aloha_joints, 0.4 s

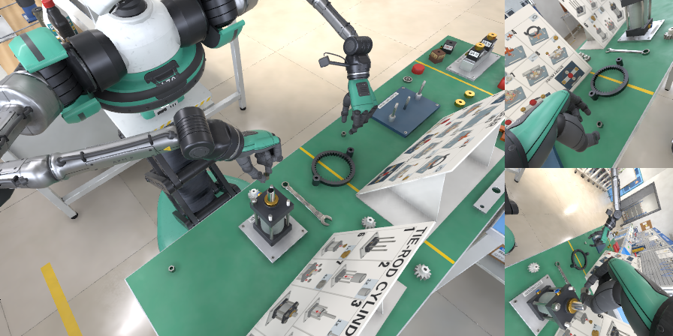R joints 112 41 -99 110 112 -47 -51, 458 16 207, 34 9 -93, -28 96 -1, 2, tips 15 34 124, 16 58 125, 7 45 64, -10 43 57, -21 41 51. L joints 117 103 -126 113 101 -43 -23, 407 388 45, -6 -12 -99, -89 45 0, 21, tips 15 -21 124, 15 -72 125, 6 -43 73, -10 -40 66, -21 -39 59. Torso joints 234. Base. Camera 756 -223 733, -50 34 -80, 65 76 -8
[2.048, 1.793, -2.202, 1.964, 1.758, -0.752, -0.401, 0.22, 0.015, -0.021, 0.124, 0.015, -0.072, 0.125, 0.006, -0.043, 0.073, -0.010, -0.040, 0.066, -0.021, -0.039, 0.059, 1.955, 0.715, -1.722, 1.916, 1.956, -0.824, -0.882, 0.02, 0.015, 0.034, 0.124, 0.016, 0.058, 0.125, 0.007, 0.045, 0.064, -0.010, 0.043, 0.057, -0.021, 0.041, 0.051, 0.234, 0.000, 0.000, 0.000]

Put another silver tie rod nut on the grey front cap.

[2.046, 1.790, -2.210, 1.959, 1.762, -0.744, -0.407, 0.22, 0.015, -0.022, 0.124, 0.015, -0.072, 0.125, 0.006, -0.043, 0.073, -0.010, -0.040, 0.066, -0.021, -0.039, 0.059, 1.899, 0.670, -1.754, 1.881, 1.926, -0.770, -0.918, 0.00, 0.016, 0.041, 0.122, 0.017, 0.051, 0.123, 0.007, 0.045, 0.063, -0.010, 0.043, 0.056, -0.021, 0.041, 0.051, 0.236, 0.000, 0.000, 0.000]
